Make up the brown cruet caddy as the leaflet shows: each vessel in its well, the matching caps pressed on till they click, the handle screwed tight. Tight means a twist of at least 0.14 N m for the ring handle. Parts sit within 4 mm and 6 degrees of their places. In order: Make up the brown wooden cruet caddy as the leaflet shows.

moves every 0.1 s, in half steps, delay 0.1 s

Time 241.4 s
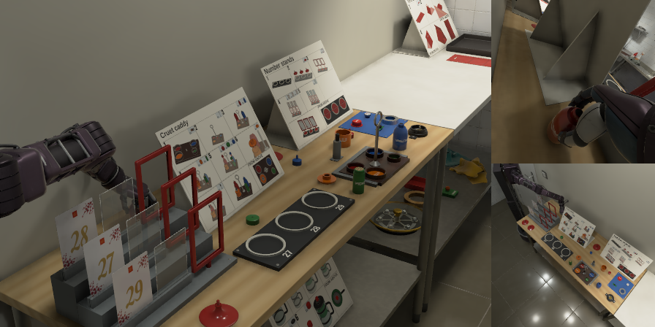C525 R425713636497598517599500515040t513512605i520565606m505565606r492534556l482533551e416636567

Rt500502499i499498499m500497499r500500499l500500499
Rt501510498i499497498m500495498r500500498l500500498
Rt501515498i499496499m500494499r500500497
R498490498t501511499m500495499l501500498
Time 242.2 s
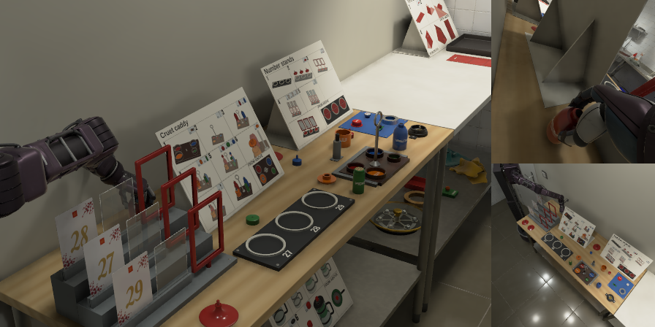C525 R425708637497598517599500515038t513513605i520562606m505564606r492534552l483533547e418634567

R482410478500474500500t501515498m500492498r500500498l500500498
R472412464500456500500t501516497i499493499r500500498
R463420457500444500500r500500498l500501498
R459424454500438500500r500501498
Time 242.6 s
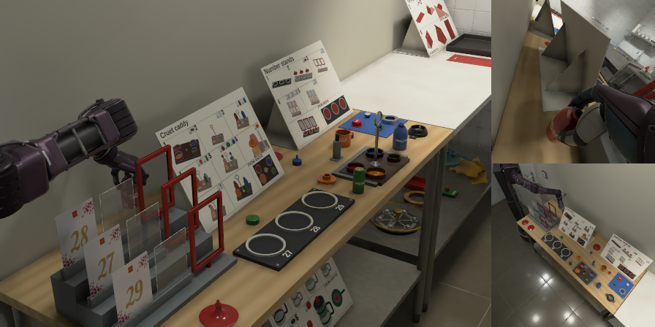C525 R421690632494598517593500536037t513513605i520562606m505564606r492533549l482533545e430622563

R457428456500438500500
R457428456500438500500
R457428456500436500500
R457426456498436500500r499501499l500501499e547488452
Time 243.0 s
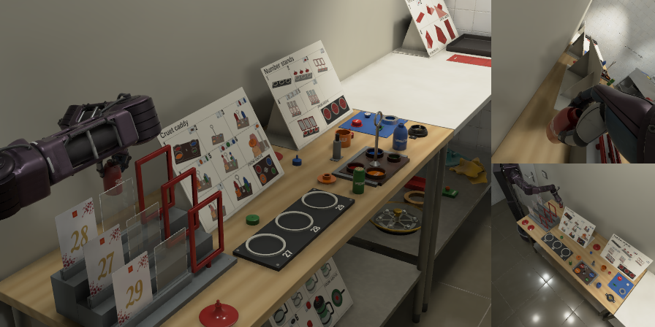C525 R412676623488598513569499572037t513513605i520562606m505564606r492534548l482534544e445616552

R459428456498438500500e541488454
R455426455500436502500
R455426455500436502500
R457426456498436500500
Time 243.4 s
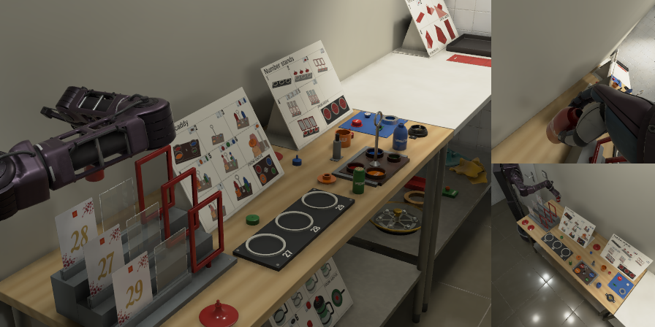C525 R404661614483598506531499595037t513513605i520562606m505564606r491535547l482535543e453614543

R457428458498436500500
R456432460500440500500
R460436462500444500500
R467446470500454500500
